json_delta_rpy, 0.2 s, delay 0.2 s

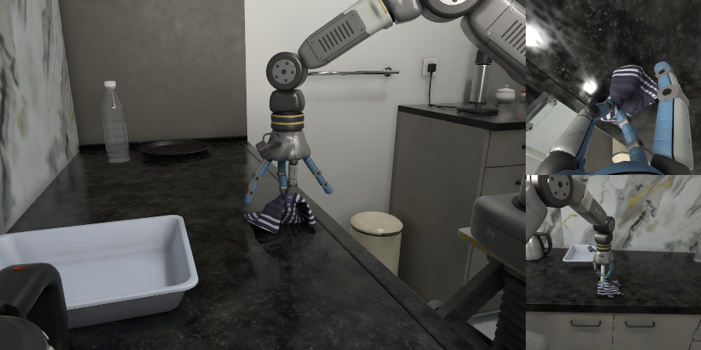R 421 -217 887, 0 0 -100, 1 -100 0, 1, tips 0 -4 125, 75 0 122, 0 10 125, -85 0 118. Camera 636 452 1134, -23 -93 -28, -97 25 -1

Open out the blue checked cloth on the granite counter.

{"arm": {"position": {"x": -1.0, "y": -5.8, "z": -9.8}, "grip": 0.00}}
